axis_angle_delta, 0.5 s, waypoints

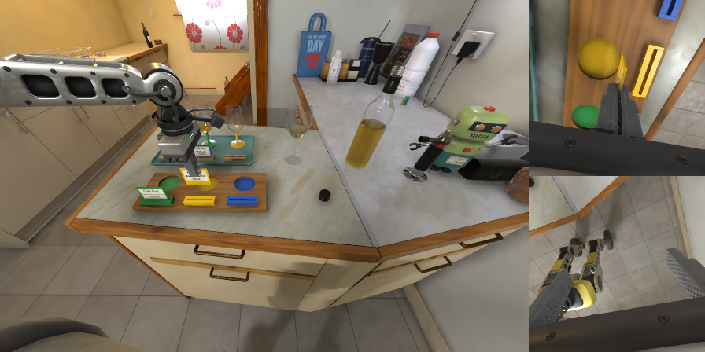R 311 -346 402, 0 0 -100, 0 -100 0, 110. L 419 266 97, 0 0 -100, -98 -19 0, 1. Base. Head 12 44. Camera 121 17 406, 71 15 -69, 20 -98 0

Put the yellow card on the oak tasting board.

right position: 0.0 0.0 0.0
left position: -4.0 -1.8 -0.5; rotation: -0.91 0.40 0.11 0.3; gripper: 0.0
base: 0.0 0.0 0.0
